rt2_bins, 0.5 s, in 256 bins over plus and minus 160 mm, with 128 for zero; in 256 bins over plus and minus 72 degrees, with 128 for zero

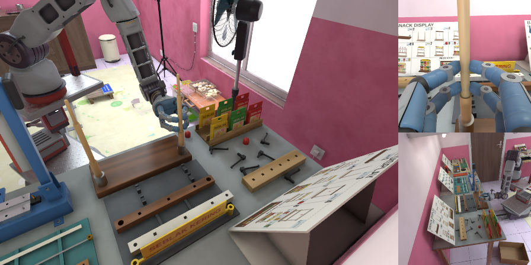R 933 86 157, 89 -46 1, -46 -89 0, 8, tips 18 -11 146, 18 13 146, -18 13 146, -18 -11 146. Base. Camera 1274 -348 572, -41 65 -64, 85 53 1

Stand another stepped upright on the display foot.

0 126 128 127 128 128 128 233 128 116 133 128 145 135 128 143 135 128 112 135 128 128 128
